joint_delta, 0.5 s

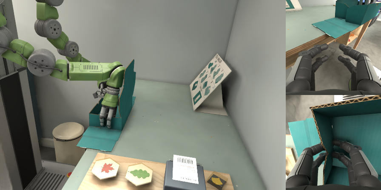R joints -25 2 46 40 32 -124 -22, 467 -74 841, -11 -27 -96, 1 96 -27, 0, tips 17 -9 145, 18 4 143, -18 1 140, -18 -12 146. L joints 68 -8 40 25 99 -117 0, 369 341 802, 66 -66 -38, -71 -71 0, 27, tips 18 22 147, 18 -21 147, -18 -21 146, -18 21 147. Torso joints 799. Base. Camera 727 -888 1381, -11 91 -41, 99 15 7

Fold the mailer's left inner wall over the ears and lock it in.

R502504485494496512492500t501516492i500479489m500484492r500529486 L448479488520495565476501t500500500i500499500m500500500r500500500 B500500500
